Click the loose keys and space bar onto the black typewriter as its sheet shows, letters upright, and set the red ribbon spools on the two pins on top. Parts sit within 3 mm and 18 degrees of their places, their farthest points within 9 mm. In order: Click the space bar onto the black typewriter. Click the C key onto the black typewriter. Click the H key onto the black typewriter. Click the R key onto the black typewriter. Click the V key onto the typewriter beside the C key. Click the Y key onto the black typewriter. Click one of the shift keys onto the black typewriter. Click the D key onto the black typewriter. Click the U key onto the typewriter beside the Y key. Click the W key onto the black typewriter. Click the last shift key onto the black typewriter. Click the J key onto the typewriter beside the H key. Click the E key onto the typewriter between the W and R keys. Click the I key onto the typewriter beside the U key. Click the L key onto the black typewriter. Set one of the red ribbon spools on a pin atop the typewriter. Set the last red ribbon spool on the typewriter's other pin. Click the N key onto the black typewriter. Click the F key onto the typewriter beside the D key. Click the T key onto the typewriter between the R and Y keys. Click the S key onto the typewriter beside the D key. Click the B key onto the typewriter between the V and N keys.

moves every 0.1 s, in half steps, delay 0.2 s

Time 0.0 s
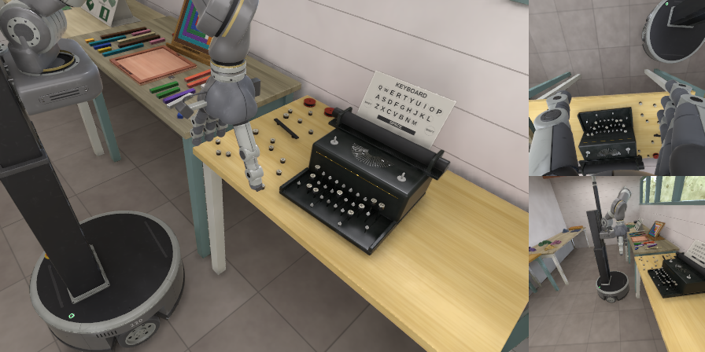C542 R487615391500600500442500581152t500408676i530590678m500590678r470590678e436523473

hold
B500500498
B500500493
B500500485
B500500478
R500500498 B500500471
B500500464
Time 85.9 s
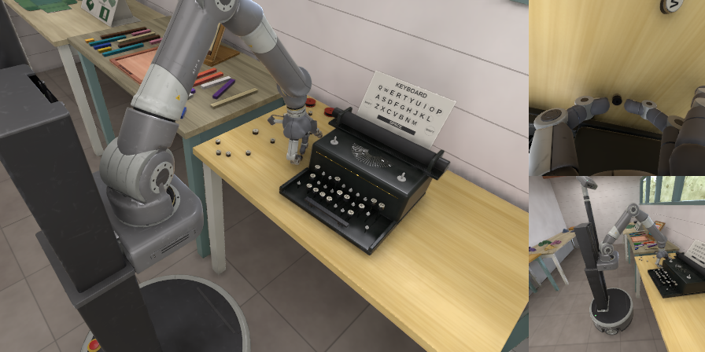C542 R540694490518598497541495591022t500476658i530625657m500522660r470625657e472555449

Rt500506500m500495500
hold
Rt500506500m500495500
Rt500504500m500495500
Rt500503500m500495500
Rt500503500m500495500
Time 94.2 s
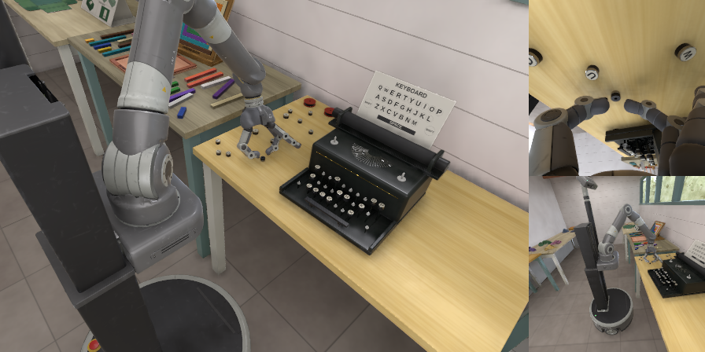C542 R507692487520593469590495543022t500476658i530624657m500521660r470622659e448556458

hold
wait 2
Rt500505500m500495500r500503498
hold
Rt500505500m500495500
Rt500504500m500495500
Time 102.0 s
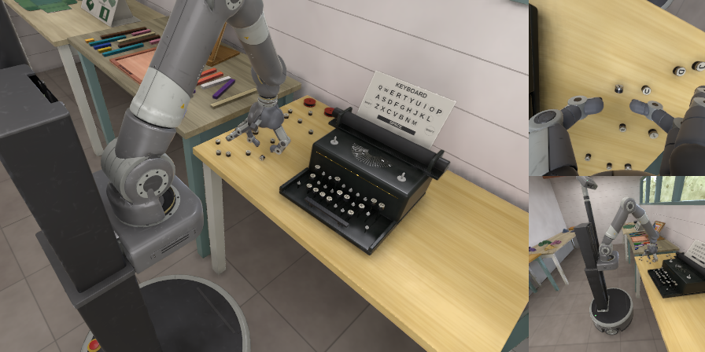C542 R508685489500600500412500548040t500467658i530624657m500531660r470624657e478544427

R492512493522512501500t500503500m500495500
R492512493522512501500t500502500m500496500
R495510497518508501500t500502500
R497510498512506500500t500500499m500499500
R498510499t500504498i500499501m500491496r500499502
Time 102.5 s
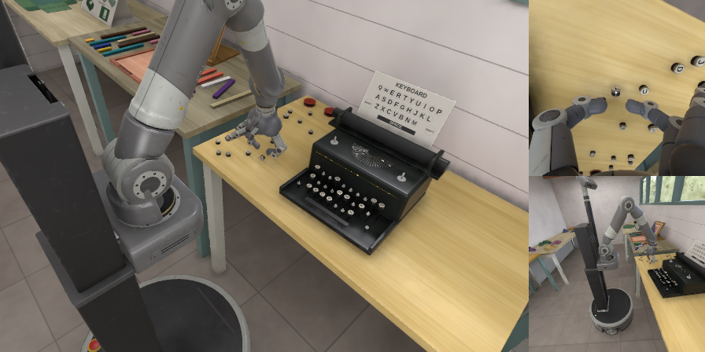C542 R506688488500599517417491555026t500473658i530624657m500523660r470624657e479542420

R498512499t500502500i500500499m500499500r500501500
R500516500t500505499i500499501m500493497r500497503
R501518498t500501501i500501499m500504502r500499500
R500516500i500504496r500500499
R500514500i500503497r500502498
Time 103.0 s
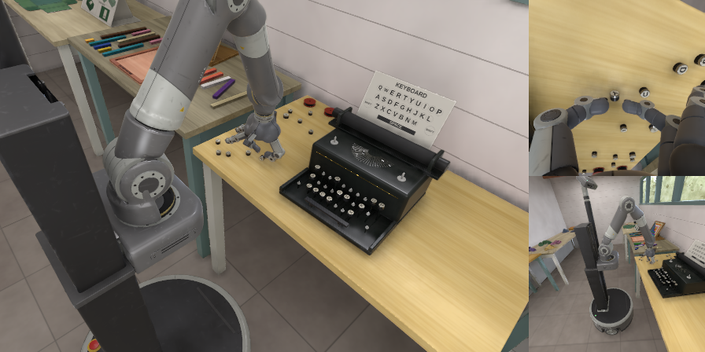C542 R506691488501598520418489556017t500477657i530622660m500517658r470623658e481543422

R500510500
Ri500503497
hold
R500500500
hold
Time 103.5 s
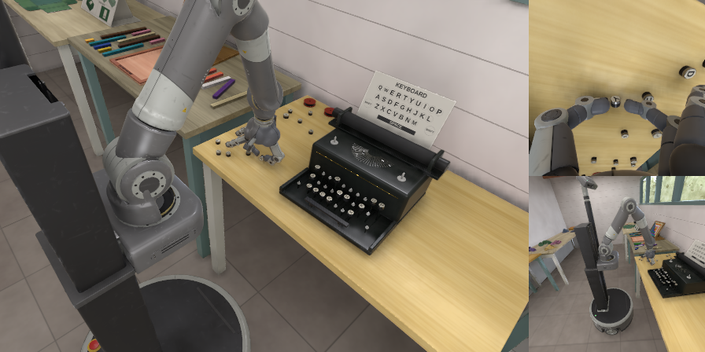C542 R506694488501598520418489556022t500477658i530622659m500522660r470625657e482545423

Rt500504500i500503497m500496500
Rt500505500m500495500
Rt500505500m500495500
Rt500504500i500503497m500495500
Rt500503500m500495500
Rt500503500m500495500
Rt500499500m500499500
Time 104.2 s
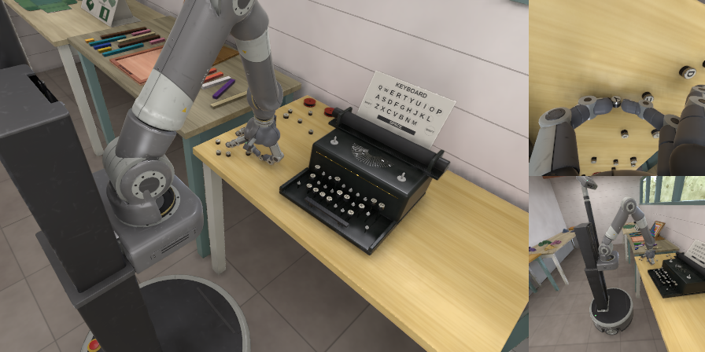C542 R506694488501598520418489556010t500482658i530621660m500516660r470625657e482545423

Rt500501499i500502498m500497498r500497503
Ri500499500r500495505
Rt500502498i500498501m500496498r500493506
Ri500499501r500493506
Ri500501499r500496503
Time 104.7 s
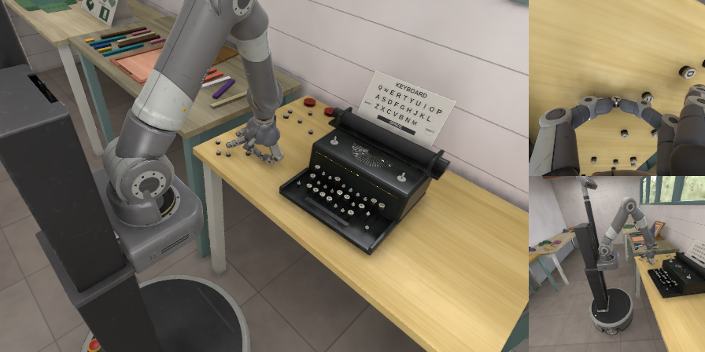C542 R506694488501598520418489556009t500482658i530619662m500514660r470623659e482545423

Rt500502499r500496503
R500498500
R500486500500498500500i500498501r500497502
R501470498497496498500i500496503
R501458498485486494500
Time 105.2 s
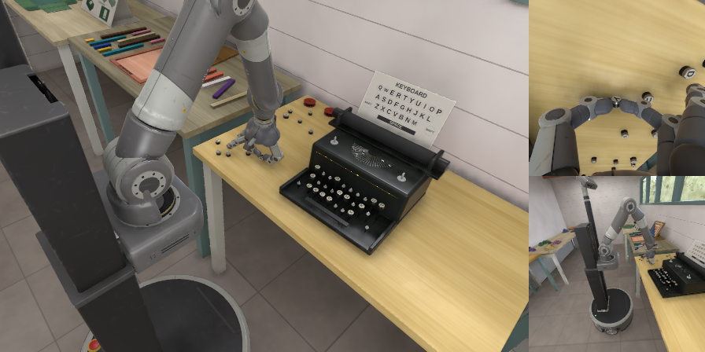C542 R506694488501598520418489556009t500482658i530617664m500514660r470615665e482545423

R501454498474476492500i500496503r500498501
R503460499468470491500
R505468496464464491500
R505476496460462493500
R504482498459464495500
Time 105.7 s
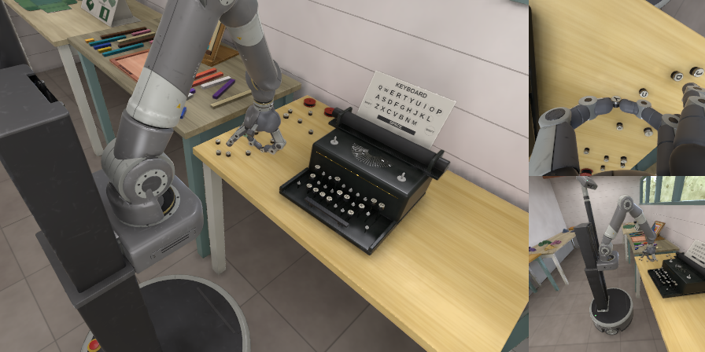C542 R506684487504600505409502542009t500482658i530612667m500514660r470611667e475541424

R504490498458464497500e498530559
R504496498456464500500e500536564
R504502498457466503500
R505508496458466505500
R504514498457466507500
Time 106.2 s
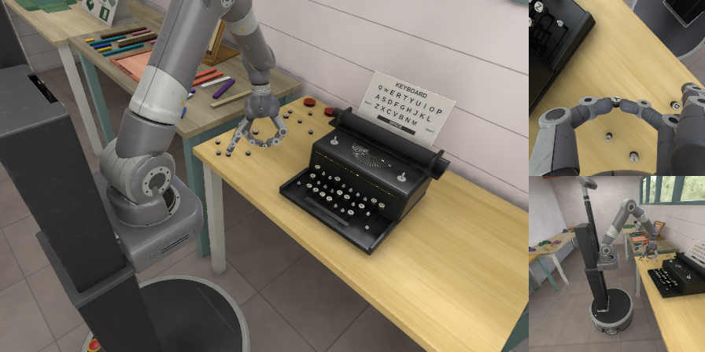C542 R508679485512594467401513501009t500482658i530611668m500514660r470611667e474549440

R504520498456468509500
R503526495456470512500
R503532495458472513500
R503534495461478512500
R502536497466482510500
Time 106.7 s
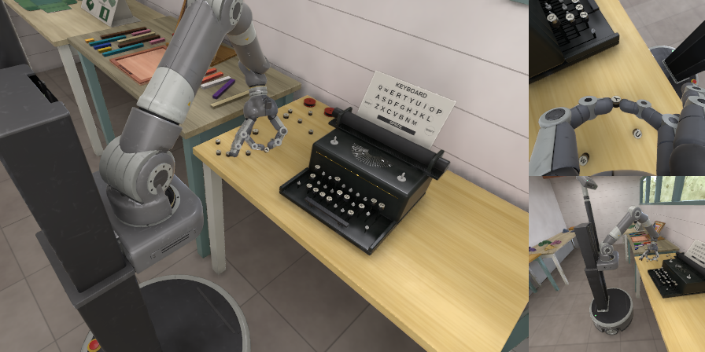C542 R509683483519576438405497468009t500482658i530611668m500514660r470611667e475566458

R502536497476486509500
R502534497484490507500
R503526499491496504500
R501516498
hold
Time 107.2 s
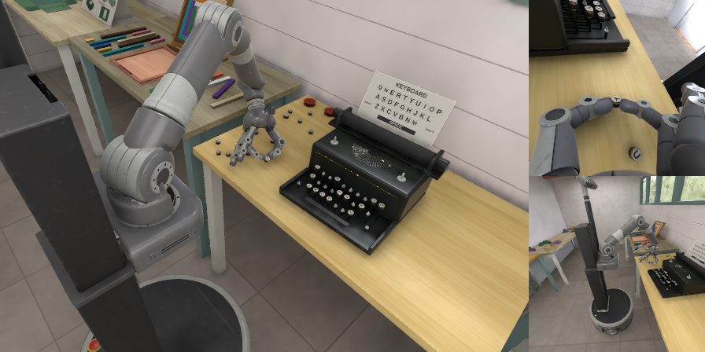C542 R510692482522561424412479458009t500482658i530611668m500514660r470611667e475581468

R500500500501498498500
hold
R500500500500500500500
Rm500497499r500499500
Rt500501500m500499500r500499500
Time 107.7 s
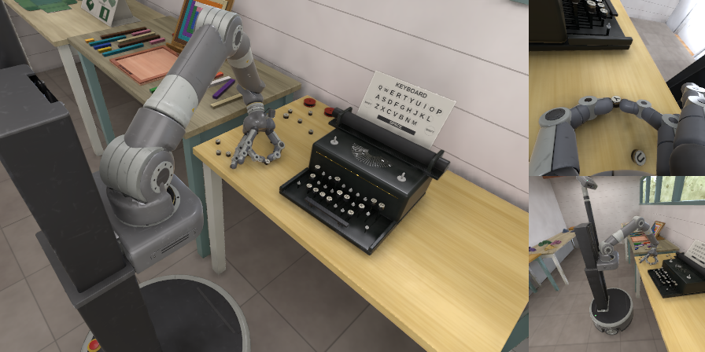C542 R510694482523560423412479458009t500482658i530611668m500514660r470611667e475581469

R500496500t500499500m500501500r500501500
R500482500503502499500t500497500m500502500r500501500
R500470500506504497500t500496500m500504500
R501460498516512488500t500490500i500506496m500511500r500505496
R499454497527520481500t500490500i500510493m500512500r500509493
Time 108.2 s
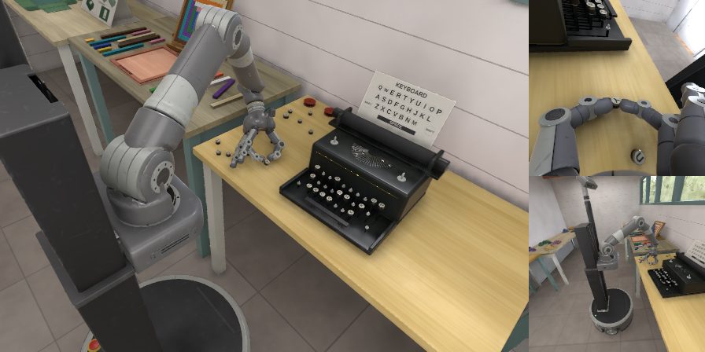C542 R510691482522561424411480458012t500480658i530611668m500515661r470612667e475578467

R501456498536526477500i500510492r500510492
R499466497542532476500t500496500r500508494
R501476498544536477500i500505496r500505496
R502480497543538478500i500505496r500503498
R501486498542540483500i500505496
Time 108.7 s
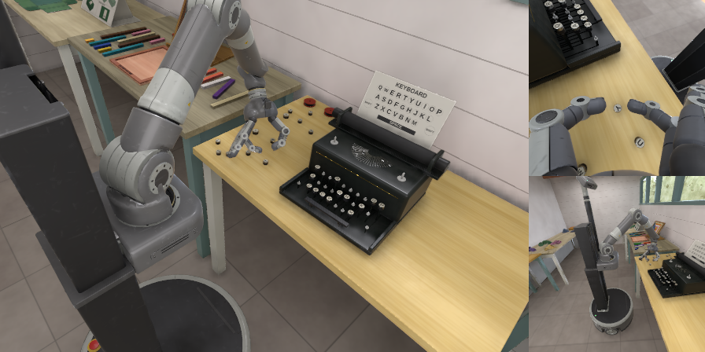C542 R510681482520578441403509479034t500470658i530619662m500528661r470623658e474559452

R501490498543542486500
R502494497541542489500
R500498496540544491500
R500502496541546494500
R502504497541544496500
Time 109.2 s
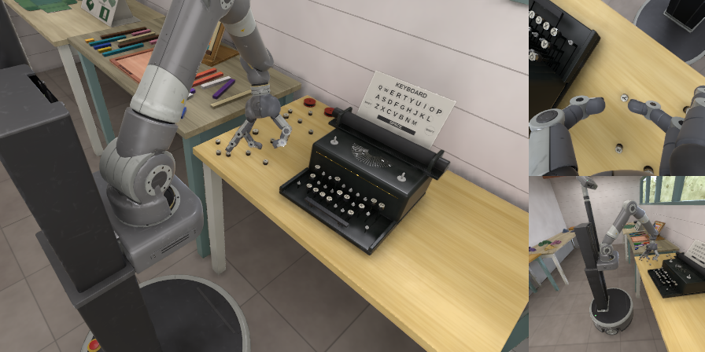C542 R510679482515594468406524525035t500470658i530624657m500528661r470625657e472546436

R502506497540544498500
R502510497538544501500
R501516498535540504500
R501520498529534505500
R501522498520526505500
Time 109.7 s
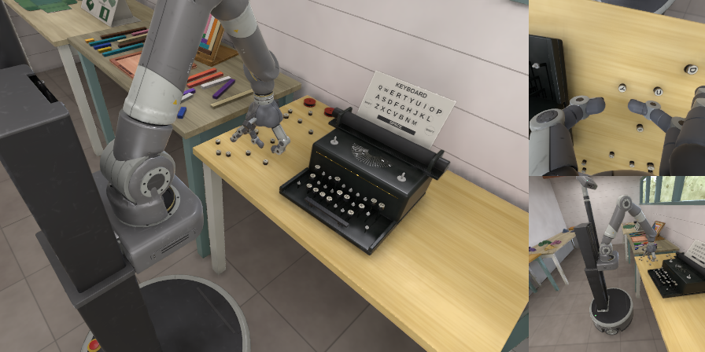C542 R510681482511599499428508569035t500470658i530625657m500528661r470625657e470539424

R499524497514516504500
R498522499508508502500
R500514500503502502500
R502506501
hold
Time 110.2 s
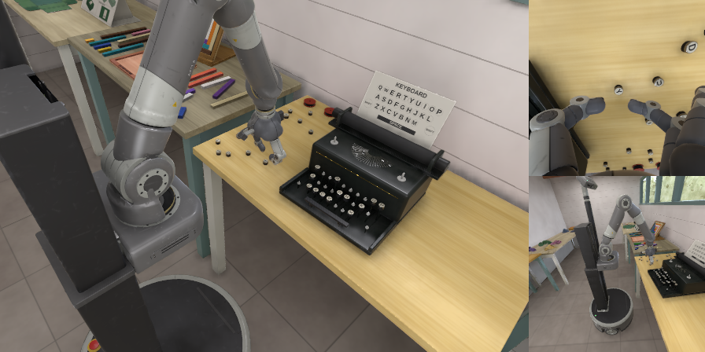C542 R510687482508599512442495581035t500470658i530625657m500528661r470625657e473540422

hold
hold
hold
R500486500500504500500
R500468500501510503500
R500442500501526505500
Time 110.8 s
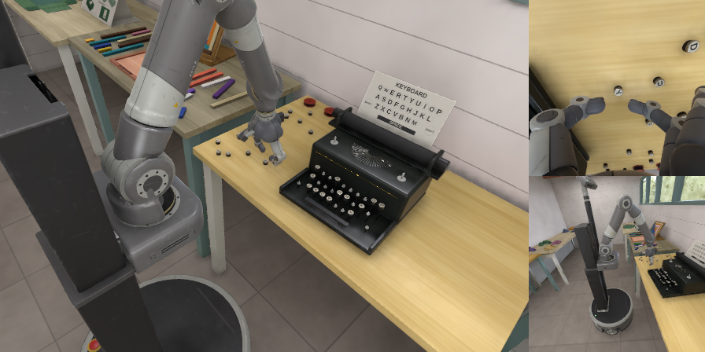C542 R510686482508599512443495582035t500470658i530625657m500528661r470625657e473540422

R498420499500544507500
R497406501500560512500
R500402500500574516500
R502408501500582516500
R500414500498586515500
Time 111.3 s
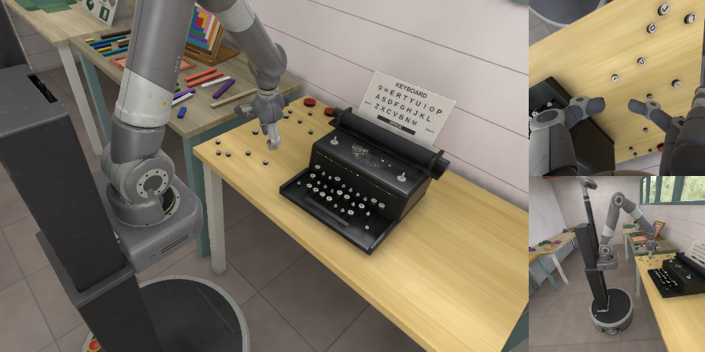C542 R510667482506599511478490597035t500470658i530625657m500528661r470625657e464534415

R499424502495588516500
R499434502495588516500
R502446501494590515500
R500458500492590514500
R500472500491590511500
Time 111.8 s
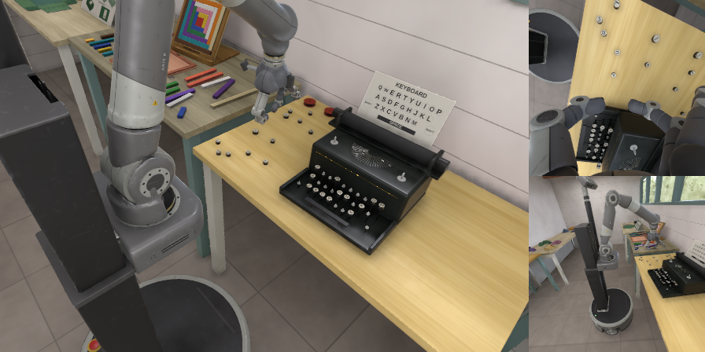C542 R510646482499600507559495580035t500470658i530625657m500528661r470625657e456531409

R500486500491590511500
R500498500490592510500
R500510500490592510500
R499524502488590509500
R500538500486590508500
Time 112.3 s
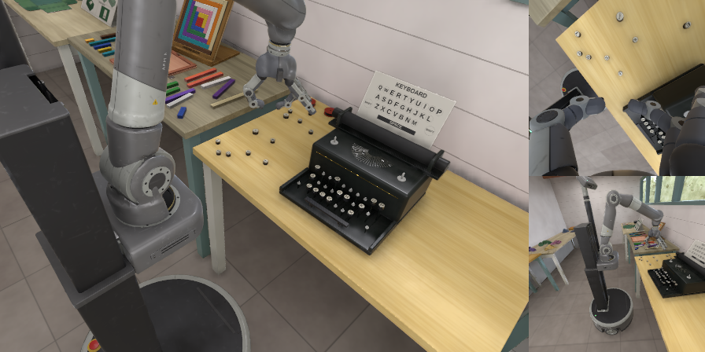C542 R510641482491600502600509496035t500470658i530625657m500528661r470625657e457532412

R500552500484590507500
R500562500484588507500
R500572500484586504500
R500582500484584504500
R497592501484582504500
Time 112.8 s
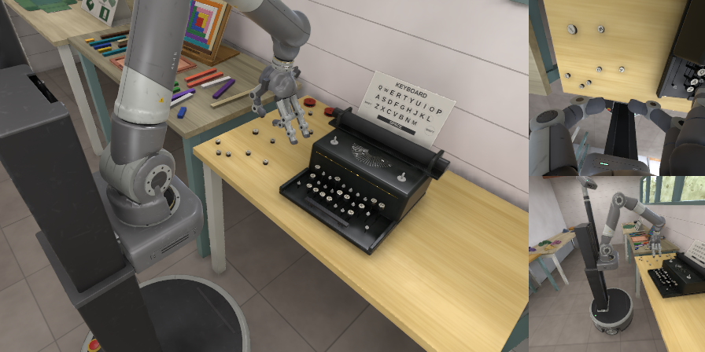C542 R510656482484599498560508421035t500470658i530625657m500528661r470625657e463536422

R500596500483578502500
R500588500484566500500
R500576500488552500500
R500562500491536499500
R501548498494522499500
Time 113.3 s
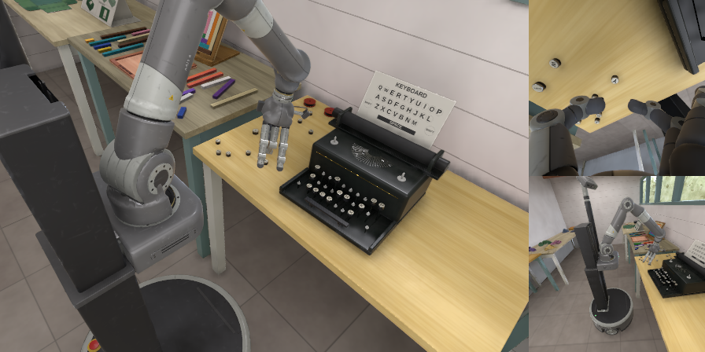C542 R509679482479598495501495400035t500470658i530625657m500528661r470625657e469544435

R500528500498510499500
R500514500500504500500
hold
hold
hold
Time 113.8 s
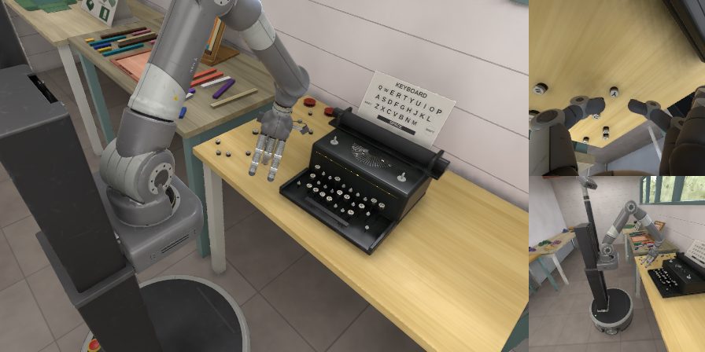C542 R509688482478597494486491401035t500470658i530625657m500528661r470625657e472550442

hold
hold
R498508499t500505500m500494500
R498516499
R498522499t500505500m500494500
R500522500t500503500m500494499
